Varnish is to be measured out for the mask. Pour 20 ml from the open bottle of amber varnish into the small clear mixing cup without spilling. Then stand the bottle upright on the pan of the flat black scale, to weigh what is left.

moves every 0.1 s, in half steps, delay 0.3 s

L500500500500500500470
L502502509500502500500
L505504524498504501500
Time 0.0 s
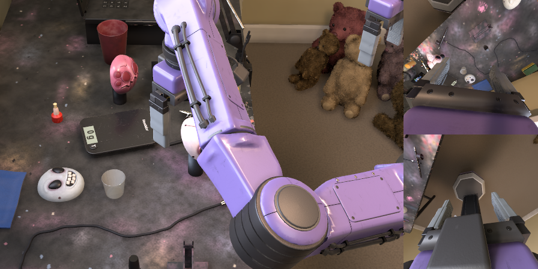C542 R596678514500600500569500572094e669617554 L501671446500600500430500428094e528641371

L505508541495512504500
L503514555493522508500
R501500502 L499516563490532510500
L494516559490538513500
L493516555490540513500
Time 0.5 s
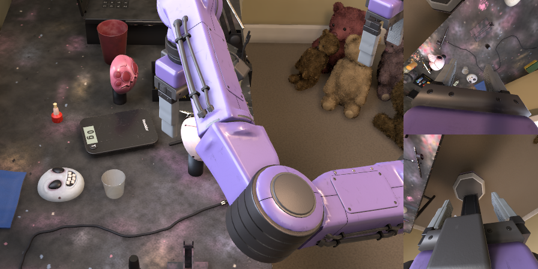C542 R595678514500600500569500572094e669617554 L501672451498600498427497432064e527639374

L493516550490540513500
L490516550488540511500
L488518551487540512500
L489518553488538514500
L491518552488538514500
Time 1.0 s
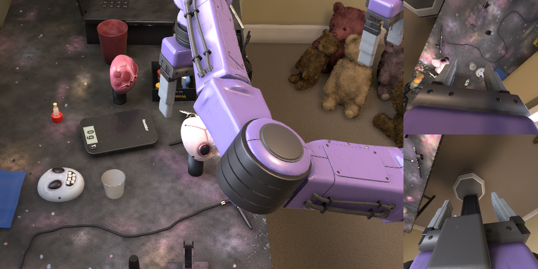C542 R596678514500600500569500572094e669617554 L500676464487599491411485458064e524633387

L491518552490540513500
L491520552490540513500
L493520550490540513500
L494520552490538513500
L494520552487540512500
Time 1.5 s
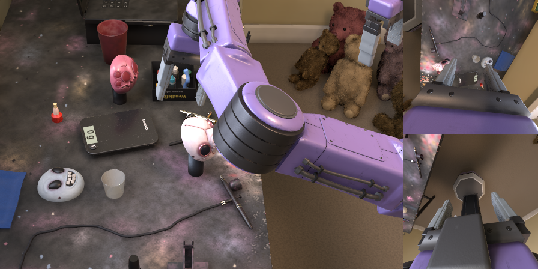C542 R596678514500600500569500572094e669617554 L498680476474596487404473490064e524629399

L495520554487540512500
L498520551487540512500
L498520551490538513500
L499520553490540513500
L502522553490540513500
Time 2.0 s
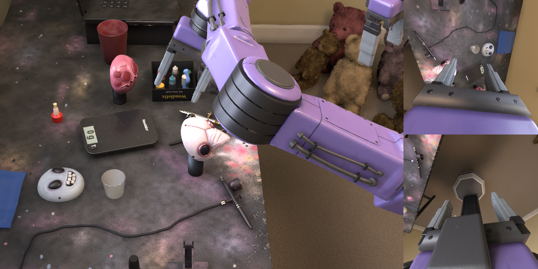C542 R596678514500600500569500572094e669617554 L496685489461591487410464523064e524628411

L504522552490540513500
L505524551490538513500
L505524551488538511500
L508522551487540512500
L511524552487540512500
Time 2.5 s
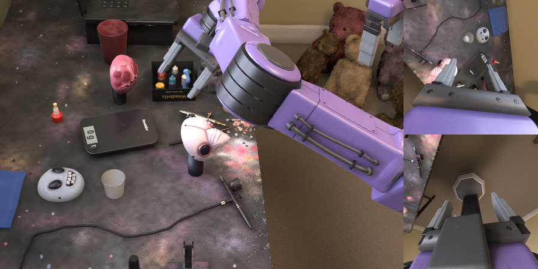C542 R596678514500600500569500572094e669617554 L496690501449586493426460554064e525628421

L513522550490540513500
L515524551490540513500
L519524548490540513500
L520524547490540513500
L522524546488540511500
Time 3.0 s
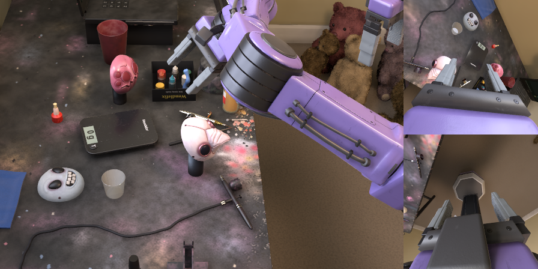C542 R596678514500600500569500572094e669617554 L498696513440580502451461578064e527630430

L523524548487540512500
L525524546487538512500
L529526546490540513500
L531526544490540513500
L531524542488540511500
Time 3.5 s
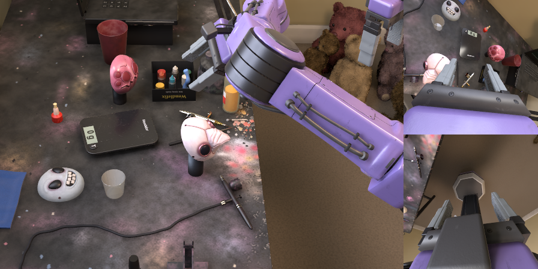C542 R596678514500600500569500572094e669617554 L503701524435575515482466592064e529632437

L533524540488540511500
L534524539488540511500
L537524540488540514500
L539524539487538512500
L539524536488538511500
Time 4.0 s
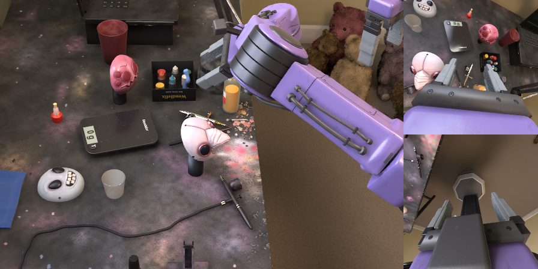C542 R596678514500600500569500572094e669617554 L510707534435570529515475596064e531635443

L542526533488540511500
L544524532488540511500
L547526533490540513500
L548526534488538511500
L557534537490534510500
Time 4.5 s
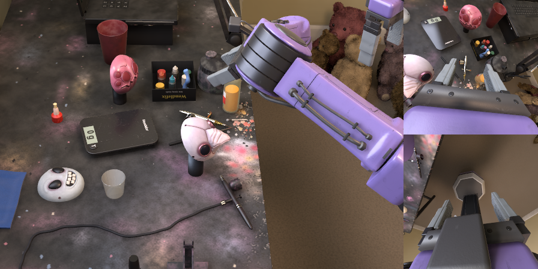C542 R596678514500600500569500572094e669617554 L519713543439568542547488588064e533638448

L567538540493526508500
L564540535496516505500
L545534527
L522522516
L509510506
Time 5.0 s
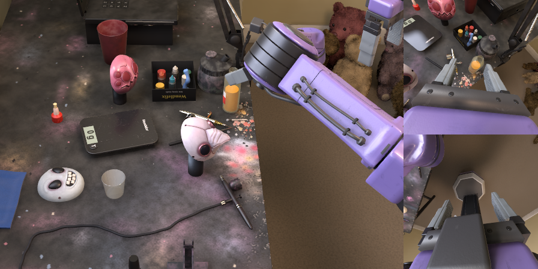C542 R596678514500600500569500572094e669617554 L532721551446567551569499573064e537641454

hold
hold
hold
L498500501
L495508504
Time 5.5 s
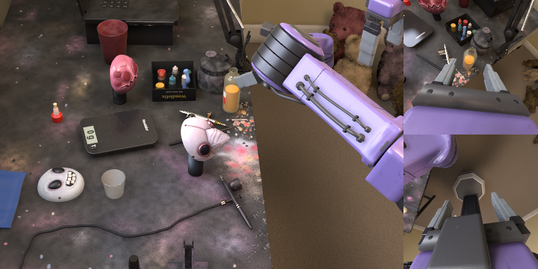C542 R596678514500600500569500572094e669617554 L537725554446567552570500572064e541645459

L490518510
L480534517
L472546526
L467556530
L467556532
L469552528500500500500
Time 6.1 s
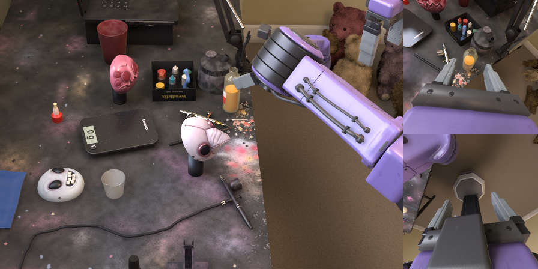C542 R596678514500600500569500572094e669617554 L535728556447567552570500572064e541648460

L472546526
L478538521
L482530516
L488520511
L492512506
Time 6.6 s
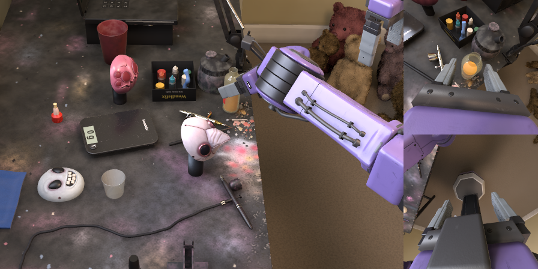C542 R596678514500600500569500572094e669617554 L528740563446567551569500572064e544660464

hold
L498502501
hold
L500500500500500500460
L500500500500500500460
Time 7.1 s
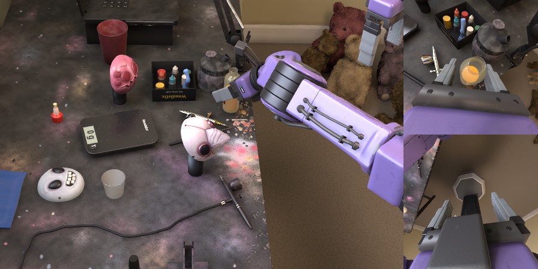C542 R596678514500600500569500572094e669617554 L525745565446567552570500572064e546666465

L500500500500500500460
L500500500500500500490
L500500500500500500490
L500500500500500500490
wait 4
L500490500
L499476498
L492452496
L482434489
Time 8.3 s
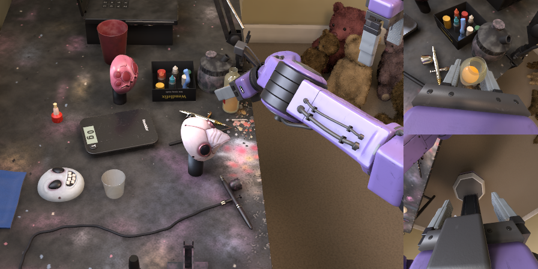C542 R596678514500600500569500572094e669617554 L525745566446567552570500572044e546666465

L465416476500504500500
L448410464500508500500e449424448
L431416451500514500500
L421428441499518498500
L414442432494522499500
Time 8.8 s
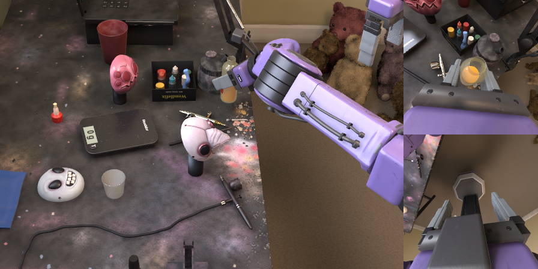C542 R596678514500600500569500572094e669617554 L522734564447567552570500571044e542657462

L413454427490524500500
L414468422482526503500
L419480421474526505500
L423490420466524508500
L428494424463522510500
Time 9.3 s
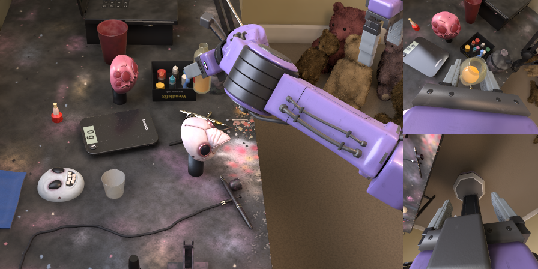C542 R596678514500600500569500572094e669617554 L504718550455568557580502560044e528644443

L431500424462520513500
L433504423462520513500
L434510422462520513500
L433510420464522515500
L436514421465522516500
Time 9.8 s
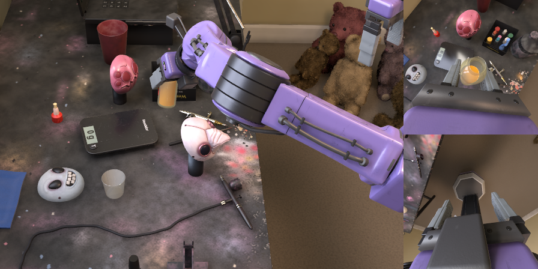C542 R596678514500600500569500572094e669617554 L487715532460579547589520541044e524638431

L436518421466520518500
L439522421467520520500
L441524421467520520500
L443528420468520521500
L444532422467520522500
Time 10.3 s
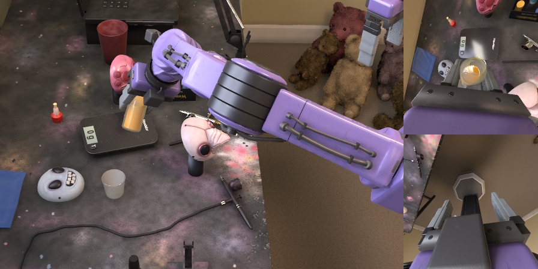C542 R596678514500600500569500572094e669617554 L472718513457585530590540517044e522637425

L446538421468520524500
L447542422471518524500
L450550423474516522500
L455558426477514520500
L466558441485508514500
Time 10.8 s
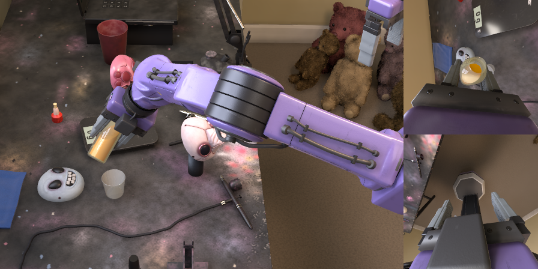C542 R596678514500600500569500572094e669617554 L458725495446583516582556490044e521638422

L477554460492504509500
L489540478
L497528490
L500514497
hold
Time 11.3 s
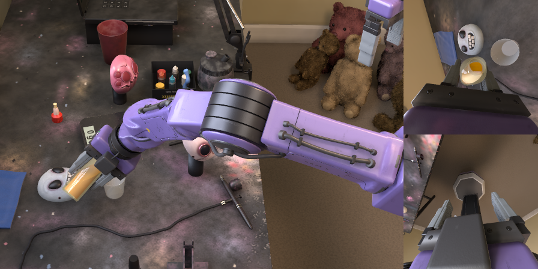C542 R595678514500600500569500572094e669617554 L449738480437577509573563473044e520643420

L500500500
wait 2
L500500500495500504500
L499502498493500508500
L499506496485500514500
L501508492482500519500
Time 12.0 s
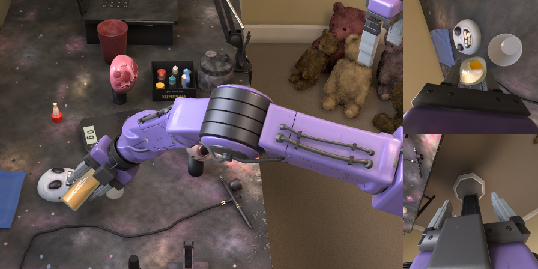C542 R596678514500600500569500572094e669617554 L448742479436576509572564473044e519645421

L501508494478500521500
L501504494478500521500
L500498497480500520500
L500496497482500519500
L499492498485500516500
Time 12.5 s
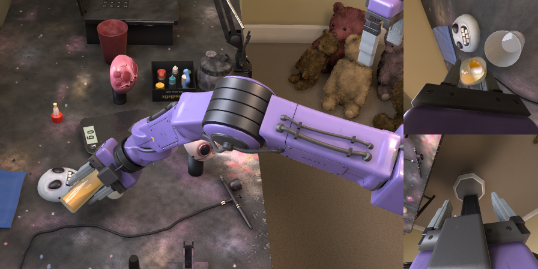C542 R596678514500600500569500572094e669617554 L448743477428570501565568465044e521646427

L499490498487500512500
L499490498490500510500
L499492498492500509500
L500494500495500506500
L500496500495500504500
